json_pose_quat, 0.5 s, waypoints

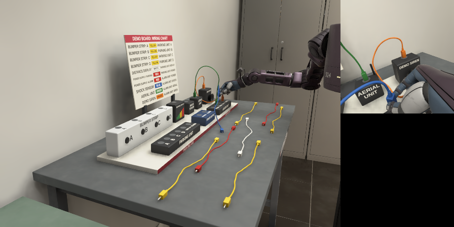R 374 -569 99, 75 20 -63, 25 -97 0, 3, tips 13 27 104, 13 48 105, 6 38 52, -9 35 47, -18 35 43. Base. Camera 737 931 396, -6 -96 -26, -100 6 -1
{"arm": {"position": [0.374, -0.569, 0.099], "rotation": [0.056, -0.895, -0.115, -0.427], "gripper": 0.003, "thumb": [0.013, 0.027, 0.104], "index": [0.013, 0.048, 0.105], "middle": [0.006, 0.038, 0.052], "ring": [-0.009, 0.035, 0.047], "little": [-0.018, 0.035, 0.043]}, "base": [0.000, 0.000, 0.000]}

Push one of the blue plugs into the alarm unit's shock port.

{"arm": {"position": [0.370, -0.563, 0.089], "rotation": [0.055, -0.897, -0.118, -0.424], "gripper": 0.000, "thumb": [0.014, 0.040, 0.101], "index": [0.015, 0.035, 0.101], "middle": [0.006, 0.038, 0.053], "ring": [-0.008, 0.034, 0.047], "little": [-0.017, 0.034, 0.044]}}
